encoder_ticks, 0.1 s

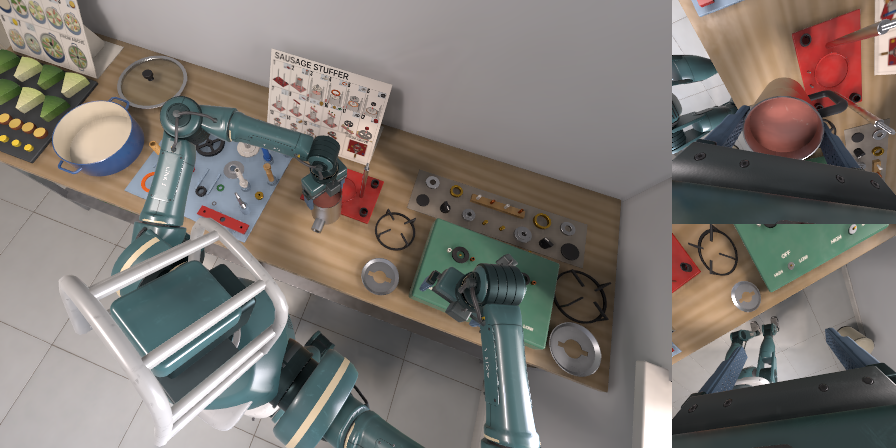R joints -8 127 28 110 -50 92 -147, 356 -323 384, 0 0 -100, 0 -100 0, 110. L joints 113 25 -105 97 -70 83 -38, 448 75 255, 0 1 -100, 96 -27 0, 92. Torso joints 449. Base. Camera 135 -178 1081, 30 20 -93, 60 -80 2
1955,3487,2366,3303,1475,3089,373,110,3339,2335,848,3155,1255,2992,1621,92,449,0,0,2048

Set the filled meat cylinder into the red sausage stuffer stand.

1956,3486,2365,3305,1475,3089,373,110,3332,2336,847,3144,1250,2989,1613,82,449,0,0,2048
